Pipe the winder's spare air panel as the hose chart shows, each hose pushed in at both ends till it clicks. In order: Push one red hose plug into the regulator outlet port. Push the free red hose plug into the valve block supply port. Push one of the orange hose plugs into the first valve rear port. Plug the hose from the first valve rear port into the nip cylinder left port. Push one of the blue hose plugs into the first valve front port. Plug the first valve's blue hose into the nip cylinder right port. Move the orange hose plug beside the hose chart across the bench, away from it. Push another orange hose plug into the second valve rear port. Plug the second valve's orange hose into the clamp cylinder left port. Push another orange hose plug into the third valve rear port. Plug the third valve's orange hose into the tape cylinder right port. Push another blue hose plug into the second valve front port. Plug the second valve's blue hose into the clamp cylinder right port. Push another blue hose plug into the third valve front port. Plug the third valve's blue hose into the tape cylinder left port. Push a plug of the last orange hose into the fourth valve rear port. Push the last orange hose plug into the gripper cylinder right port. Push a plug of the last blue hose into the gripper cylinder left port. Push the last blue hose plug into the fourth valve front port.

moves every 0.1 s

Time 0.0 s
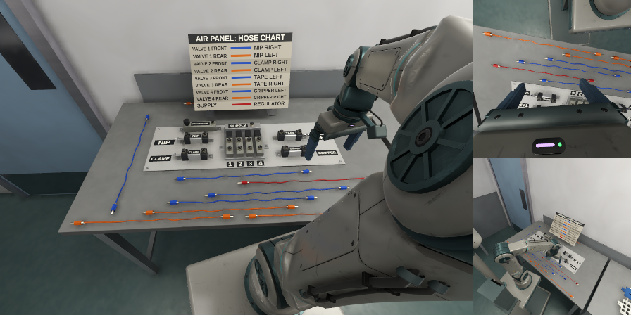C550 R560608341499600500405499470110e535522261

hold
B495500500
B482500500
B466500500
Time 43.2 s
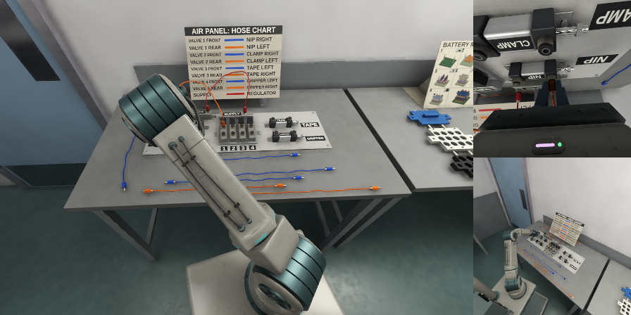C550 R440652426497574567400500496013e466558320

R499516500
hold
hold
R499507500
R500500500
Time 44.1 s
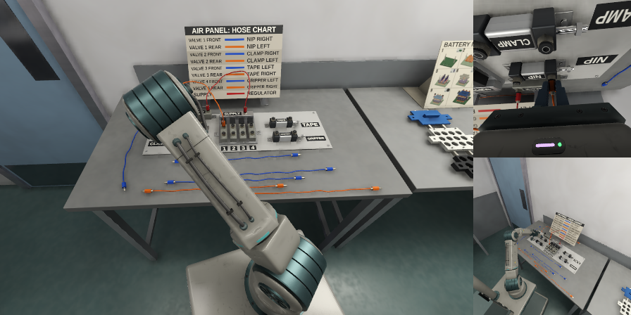C550 R440652425497576565400500496013e469557320

hold
R500499499
hold
hold
R501489491500500500506
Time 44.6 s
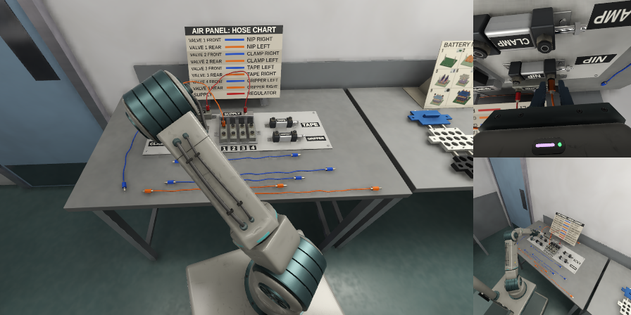C550 R440651425497575566400500496024e469557320

R501477480
R501468465
R502469454498500500500
R501476442489500500500
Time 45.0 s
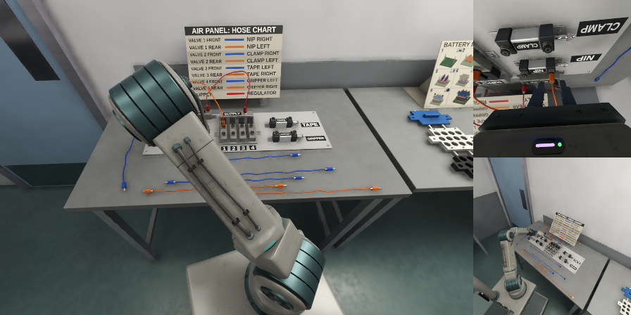C550 R440641413497576565400500495030e472546308

R499483434479500499500
R489490436471499498500
R476495440467499497500
R466498448465499497500
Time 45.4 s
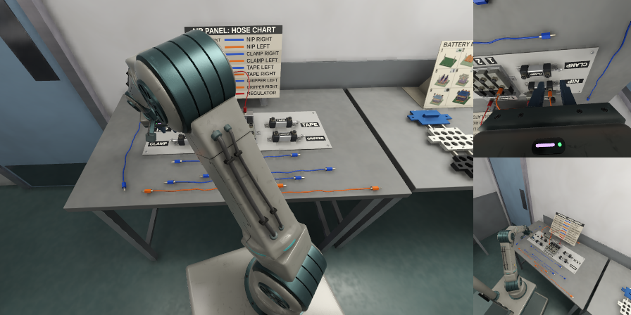C550 R436635387498593536400500494030e485537307

R462499453465498498500
R459500459465498498500
R456502461465498497500
R453506462465499497500
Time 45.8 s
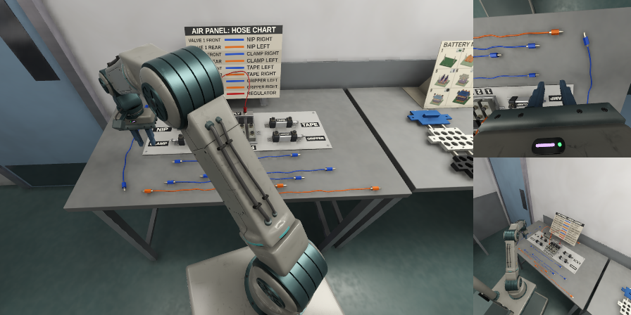C550 R420634370502599489400501491030e479547318

R452511462465499497500
R455519464468499497500
R459527467472498497500
R469533474478499498500
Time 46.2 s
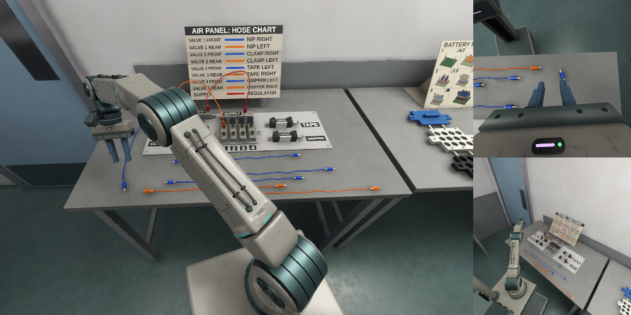C550 R402640355507585449401501488030e465573331

R480535483484500499500
R490532491491500499500
R495526496496500500500
R498515498
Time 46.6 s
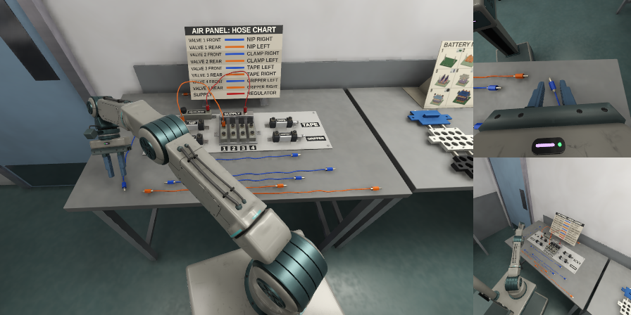C550 R396653351508577436401500487030e459590334

hold
hold
hold
R503509496495500499500
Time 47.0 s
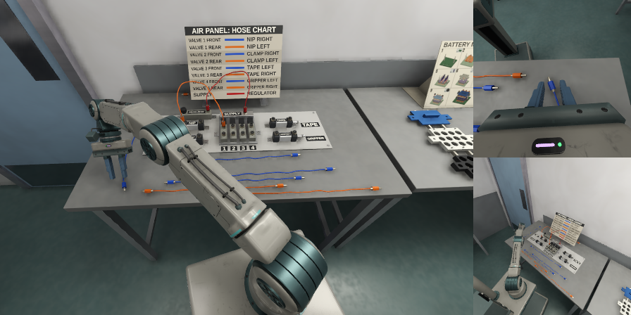C550 R396654351508577436401500488030e459591335

R505517491491499499500
R504522493493499499500
R501518497
R501513499
